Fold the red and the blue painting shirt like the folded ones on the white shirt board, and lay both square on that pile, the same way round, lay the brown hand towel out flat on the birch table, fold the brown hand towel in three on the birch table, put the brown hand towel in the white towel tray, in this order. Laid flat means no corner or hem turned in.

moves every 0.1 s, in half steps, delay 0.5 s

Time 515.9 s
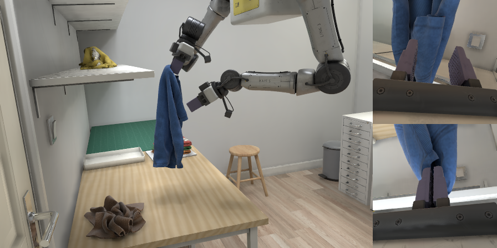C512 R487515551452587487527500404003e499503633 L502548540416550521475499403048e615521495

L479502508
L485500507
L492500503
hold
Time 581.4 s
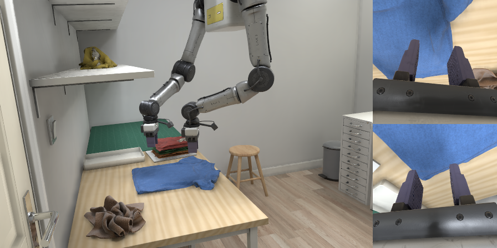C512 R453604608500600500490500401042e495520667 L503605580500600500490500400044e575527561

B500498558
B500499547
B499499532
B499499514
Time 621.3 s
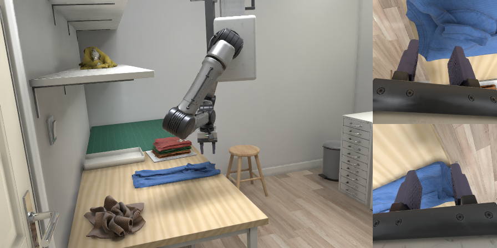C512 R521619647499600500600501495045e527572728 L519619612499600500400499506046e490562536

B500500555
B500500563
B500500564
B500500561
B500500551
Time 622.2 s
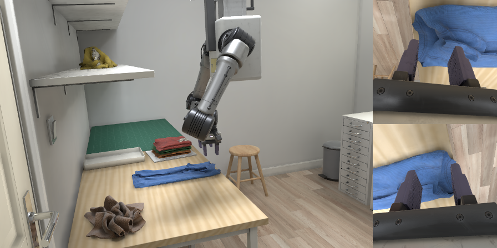C512 R518619639499600500599501516045e505572719 L523619604500600500401500484046e511562524

hold
hold
hold
R504508500 L504508502
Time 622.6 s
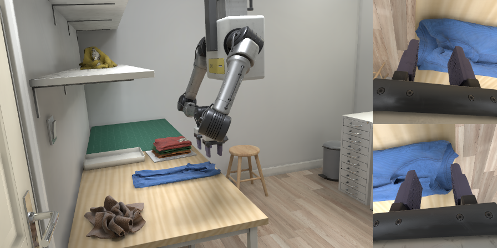C512 R517619634499600500596501527045e495572713 L526619600500600500404500473046e523562519

R510516503500500502497 L508516505500500502497
R516524504500500504500 L514524505500500504500
R518532504498500504500 L515530508500500504500
R518538504498500504500 L513538507498500504500
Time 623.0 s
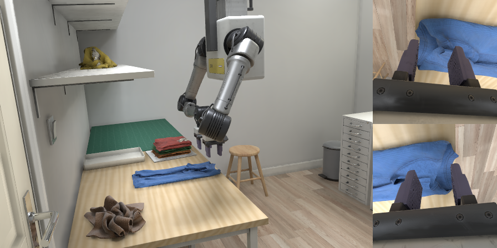C512 R517619634499600500596501527045e495572713 L526619601500600500404500473046e523562520

R514542505500500504500 L512542505498502504500
R510544503500500504500 L510544503500502504500
R506544501 L504546500
R502542500 L502544500
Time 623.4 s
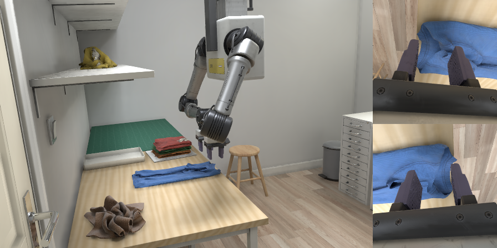C512 R519623635497600500596503527043e497573713 L528623602498600500404498473044e524564521

R502538500 L502538502500500500497
R502530500 L502530500e499504508
R502522500 L502520500
L498510500
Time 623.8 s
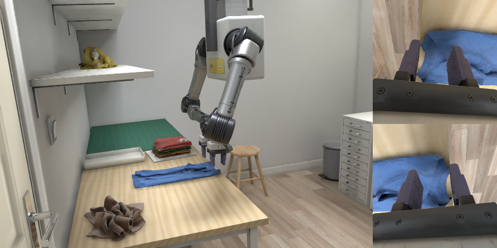C512 R522633635495600499596505527042e501574713 L530633603495600499404495474043e528567523

R500502500500500500497
hold
hold
R498500500500500500508
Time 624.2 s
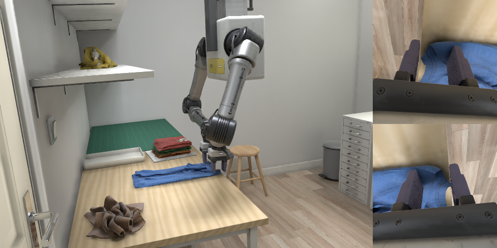C512 R522640636495600499596505527042e502575712 L531640603495600499404495474043e529569525

hold
hold
hold
R500502500
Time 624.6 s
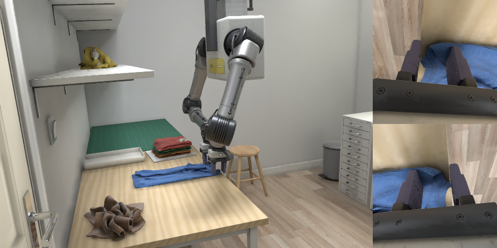C512 R522641635495600499596506527040e503575712 L531641603495600499404495474040e529569526

R500504500 L500502500
R500506500
R500506500
R500506500
R500506500 L500502500
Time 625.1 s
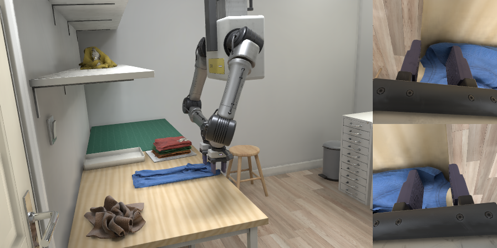C512 R522641635495600499596506527040e503575712 L531641603495600499404495474040e529569526

R500506500500500500493 L500502500500500502495
R496506500498500502500 L498500500
R494506499498500504490 L496500500500500502489
R494504499500502504500 L492500497500500504500
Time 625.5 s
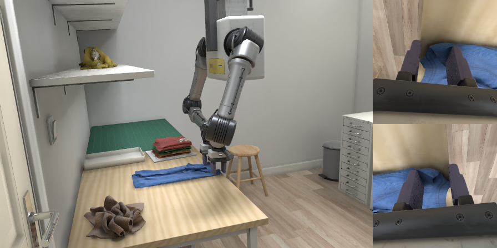C512 R522642636495600499596506527040e503575712 L531641603495600499404495474040e529569526

R496504500500500504490 L494500497498500504491
R494504499500500504500 L496500498498500504500
R494504499500500502494 L494502499500500504493
R494504499500500502500 L494502497500498504500
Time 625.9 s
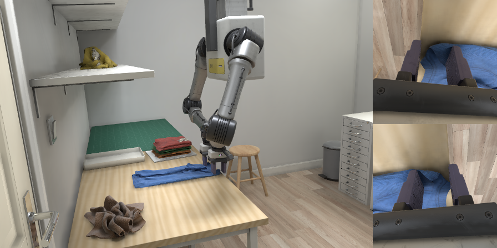C512 R522643635494600498596506527037e503575712 L531642603494600499404494474040e529569526

R494506499500500504494 L494502497498498504495
R492504499500500504500 L494502497498500504500
R494504499500500504495 L494502499500500504496
R492506499500500504500 L494500497500500504500
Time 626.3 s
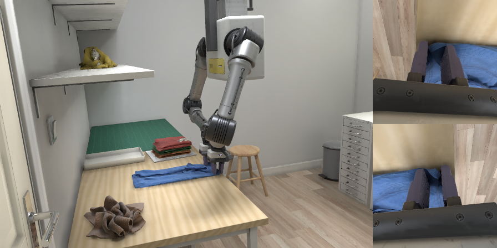C512 R520643635491600497596510527021e503575712 L529642602491600498404491474023e529569526

R494504499500500504500 L494500497500500504500
R492504499500500504500 L494502497498500504500
R492504499500500504500 L494502497
L496502498500500502500
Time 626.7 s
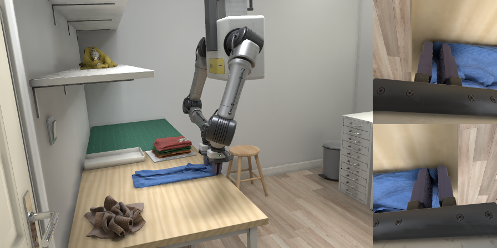C512 R519643635489599496596512527012e503575712 L528642602489599497404488473011e529569526

hold
L500502500
L500504500
R498506500
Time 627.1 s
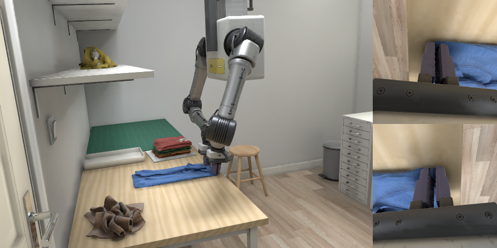C512 R518643634486599496595515527008e503575712 L527642602486599496405485473006e529569526

hold
hold
hold
R498504502 L498500500
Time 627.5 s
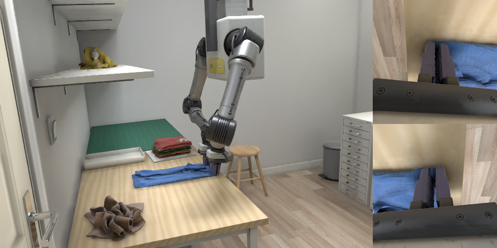C512 R518643634485599495595516527008e503575712 L526642602485599496405484473006e529569526

Re498512502 Le496510498
Re496522504 Le495520493
Re496528504 Le495524491
Re496530504 Le495526491
Re496532504 L500500500e495528491
Re496534504 Le493530493
Re496534502 Le493530493
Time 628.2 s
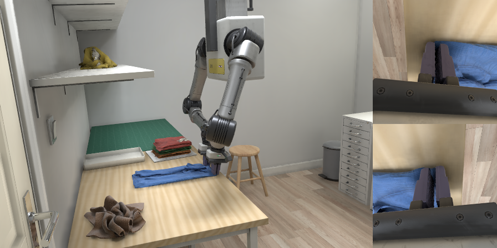C512 R518643634485599495595516527008e503576712 L526642602485599496405484473006e529570526

Re496530502 Le495526493
Re496524500 L500502498e496520496
R498506500 Le498514498
hold
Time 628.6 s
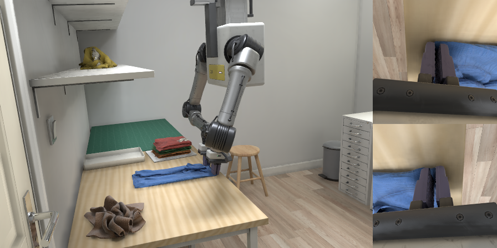C512 R518643634485599495595516527008e502582713 L526642602485599496405484473006e528576524

hold
hold
hold
R496492500 L498488500
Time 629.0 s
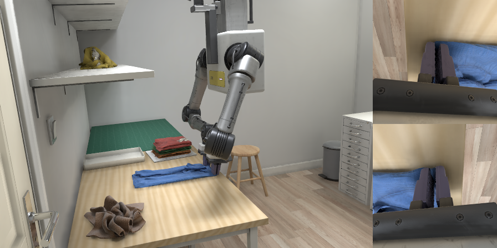C512 R518643634485599495595516527008e501589714 L526642602485599496405484473006e527582523

R492474499 L494472497
R486458497500502502500 L486456495500500502495
R482444496500502504495 L482444496
R477438494 L477440494498502502500
R469440491502500500500 L469440493498502500500
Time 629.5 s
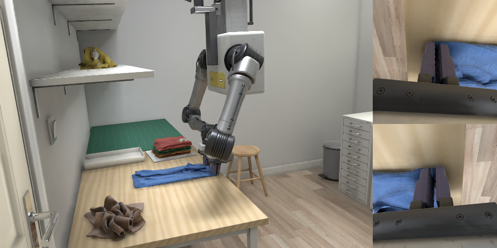C512 R518643634485599495595516527008e501590714 L526642602485599496405484473006e527583523

R459442488503500494500 L459442490501500494500
R451446485503500486500 L451446485503500488500e462464478
R443452484506500484500 L443454484506500484500e460456476
R437458484506500484500 L437460484506500482500
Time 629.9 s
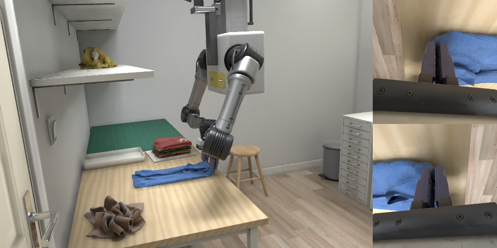C512 R515634634483598495595517526006e499589714 L524633601484599496405483473005e524581521

R437466482504500484500 L435466482504500484500
R437474482504500484500e441470482 L435472482504500484500
R433478481506500484500e423456482 L433478481504500484500
R427480483506500484500e421448482 L430480481505500486500
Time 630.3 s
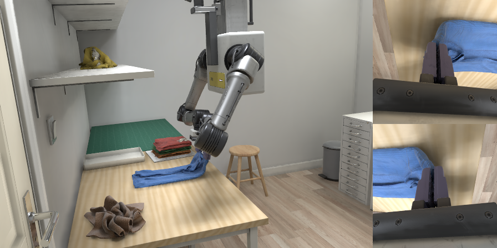C512 R507621631488599497596512526004e492588711 L516620599488599497404488474003e518575518

R427484483504500484500e441458484 L428484481505500486500
R431490481503502486500e461470484 L430490481504500484500
R431496481503502486500e472480479 L431496481504500484500
R430502481504500484500 L430502481505500486500
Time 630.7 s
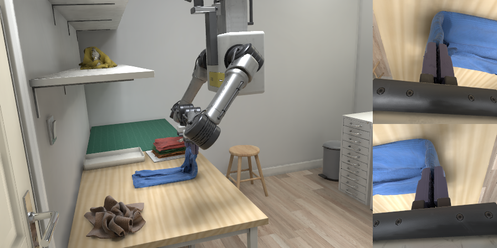C512 R493613628500600500596500526004e481583707 L502612595501600500403501474003e511565514

R430506481504498484500 L430508481503500486500
R430510481503500486500 L428512481503500486500
R430514481505500486500 L431514481503500486500
R433516481506500484500 L433516481503500486500
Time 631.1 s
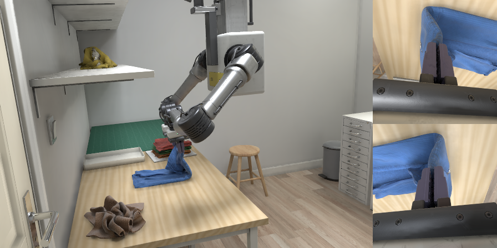C512 R477610624512599504596488526004e468574703 L486609591512599503404513474003e506558512

R433522481504500484500 L433524481504500484500
R435532484504500484500 L433532481506498482500
R439540484504500484500 L439538484506498484500
R445544485506500484500 L445546485504500484500
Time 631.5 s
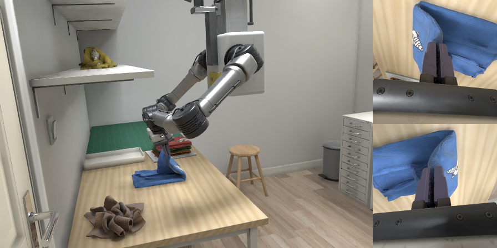C512 R462611619523597506594476525004e463571697 L470610587523597506406524475003e501556514

R453550487506500482500 L453554487504500482500
R463556490506500482500 L461556490504500482500
R473558493506500482500 L471558493504500482500
R480558494506500484500 L478558494504500484500
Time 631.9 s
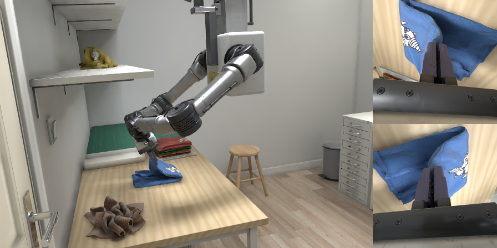C512 R447616616535593510590463524004e459568687 L455615582536593510410537475003e495555521

R486548497503500488500 L488548497503500488500
R492534499503500492500 L494536497501502492500
R496518500 L496520498
R500506500
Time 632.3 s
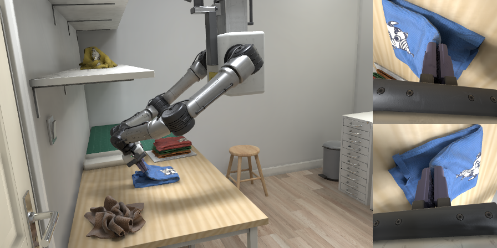C512 R436627613548587513584450523004e458567673 L444626580548587513416550477002e489558536

L500500498500500500500
hold
hold
hold
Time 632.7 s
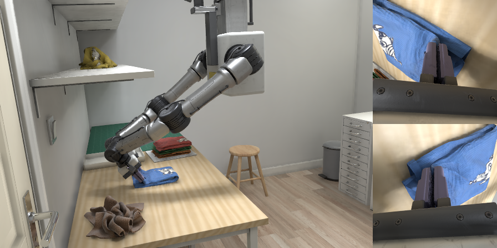C512 R433637612557581515578441521004e460565657 L441637579556581516422559479002e485560555

R500500500499500506510 L500500500497500506510
R500498500497500514509 L502498500495498514500
R502496500494500518500 L504498498494498518500
R502496500494500518514 L504498500496500518516
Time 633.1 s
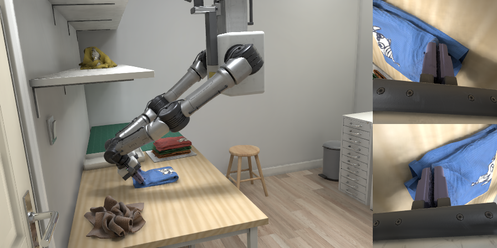C512 R433638612556581516578441521004e460565656 L441637579557581515422559479002e485560557

R500498502494500518500 L502498500496500518500e510496455
R500500500494500516519 L500498500496498518512
R502500500494500516500 L500500500494498518500
R502498500494500518511 L502500500494500516505
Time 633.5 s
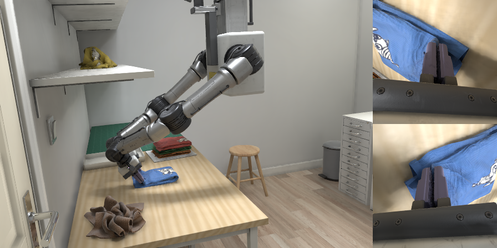C512 R433637612551585514582447522004e459566660 L441637579551585514418553477002e486561551

R502500502496500518500 L502500502496500516500
R500502500496500516500 L500500500496500516500
R500500498497500510500 L500500500497500510500
hold
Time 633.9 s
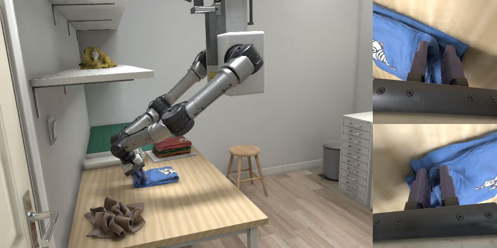C512 R433637612539591511588459524022e459568669 L441636579539592511412540475023e489560540

R500500500
L500500500
hold
hold
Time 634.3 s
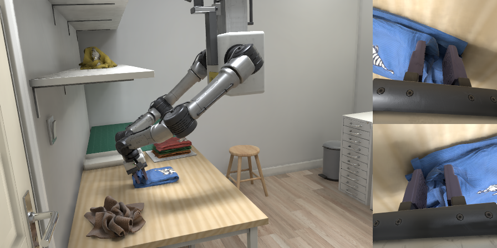C512 R433637612527596508593472525028e460570676 L442637579528596508408529474028e492560534

R498500500498500504500 L498502500499500506500
R496500498497500510500 L498502500497502512500
R496502498494500516500 L496504498494502516500
R492504497494500522500 L490504497494500522500
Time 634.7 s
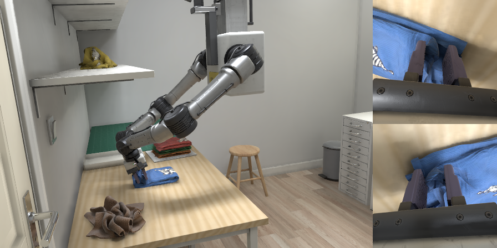C512 R433637612527596508593472525028e460570676 L442637579527596508408528474028e492560534

R480506496493500525500e496498518 L480506494493500525500
R469508491492498525500 L471506491493500525500
R451504487494500520500 L451504485494500520500
R441498484497500514503 L441500484497500514503
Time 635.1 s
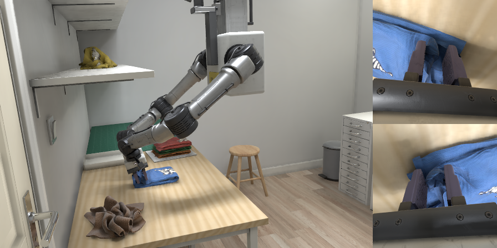C512 R433637611522597506594477526028e460570677 L441637579522597506406522474028e492560532

R453486487 L453486489
R478476494500500502507 L477474494500500502507
R498460500 L498460498e494474481
R508446503500500502503 L510446503500500502503
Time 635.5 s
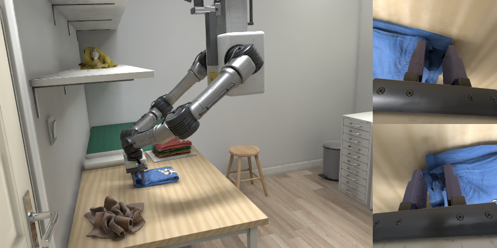C512 R428638610504600501596496527028e460570681 L436638577504600501404504473028e494560530

R518446506498500504500 L518446504498500504500
R529452509498500504504 L529454509498500504503
R543460512500500504500 L545460512500500504500
R549462513500500504503 L551462513500500504503
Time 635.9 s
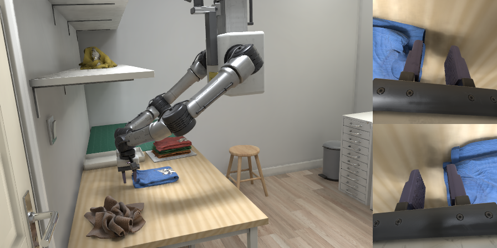C512 R420634608500600500596500527035e458568677 L428634575500600500404500473035e491558532

R553466513500500504500 L553466513500500504500
R555472517500500504500 L553472515500500504503
R553480517500500504500 L553480515498500504500
R551486515498500504503 L551484515498500504500
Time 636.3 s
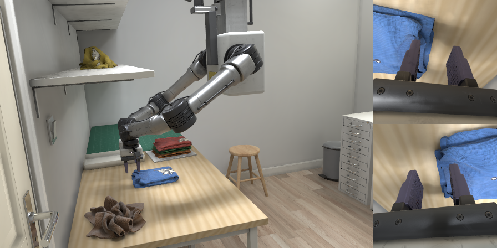C512 R424623610497600499596503527042e456565684 L433623577497600499404497473041e491553525

R551488513498500504500 L551488515500500504500
R553490515499500506500 L553492513499500506500e514500483
R551494513499500506500 L551494513497500506500
R545496512498500504500 L545494512498500504503
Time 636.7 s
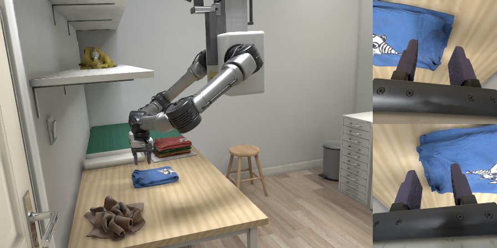C512 R436616613493600498596507527045e458566692 L445616580493600498404493473047e496552517

R535498511498500504500 L537498512500500502500
R525500508500500502503 L525500508500500502500
R514500503 L514500503
hold
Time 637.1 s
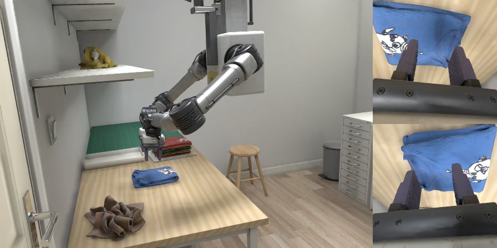C512 R448613616489599497596512527048e460567698 L456613583488599497404488474047e499552513

hold
hold
hold
hold
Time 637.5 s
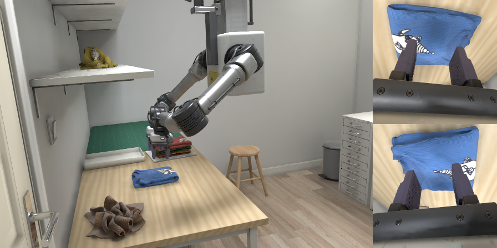C512 R455613618487599496595514526048e463569701 L463613585486599496405486474050e501553512

R508502501 L508504503
R518508502500500502500 L518508506
R528516503 L527514509
R536522505 L533520509500502502500
R538526506e512512505 L535526509
